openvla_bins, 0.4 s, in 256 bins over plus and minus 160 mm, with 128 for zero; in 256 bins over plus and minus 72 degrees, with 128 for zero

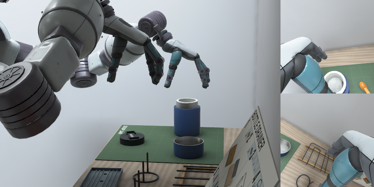R -18 -47 1264, 2 98 21, 97 3 -24, 105, tips 21 -5 154, 29 118 157, 6 122 154. L 168 -38 1678, 3 100 -8, -99 2 -13, 119, tips 22 13 152, 29 -126 155, 6 -129 155. Base. Camera 505, -2 -98 -21

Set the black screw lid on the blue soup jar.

126 139 178 128 148 132 234 128 128 128 128 128 129 128 128 128 129 126 139 113 132 128 255 128 128 128 128 128 128 128 128 128 128 128 128
